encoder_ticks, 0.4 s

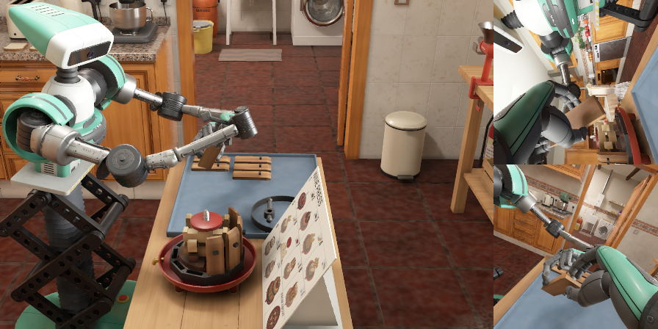R joints 84 16 -49 53 120 -100 -52, 519 -12 259, -42 30 -86, -15 91 40, 21, tips 15 28 124, 23 64 126, 6 64 126, -9 40 66, -21 39 60. L joints 58 35 -47 81 140 -85 -142, 480 18 188, 15 -93 -34, 90 27 -33, 39, tips 15 -18 124, 24 -72 125, 7 -72 125, -10 -43 56, -22 -42 51. Torso joints 227. Base. Camera 900 -1619 1030, -16 87 -46, 98 18 0
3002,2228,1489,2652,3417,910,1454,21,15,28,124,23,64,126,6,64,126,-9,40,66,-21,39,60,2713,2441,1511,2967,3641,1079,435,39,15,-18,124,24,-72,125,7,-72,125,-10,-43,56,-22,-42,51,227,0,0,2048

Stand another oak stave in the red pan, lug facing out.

2983,2234,1489,2679,3412,924,1456,6,15,35,124,23,55,126,6,57,126,-9,40,66,-21,39,60,2713,2441,1511,2967,3641,1079,435,24,16,-36,121,23,-64,123,6,-65,123,-10,-43,56,-21,-41,51,227,0,0,2048
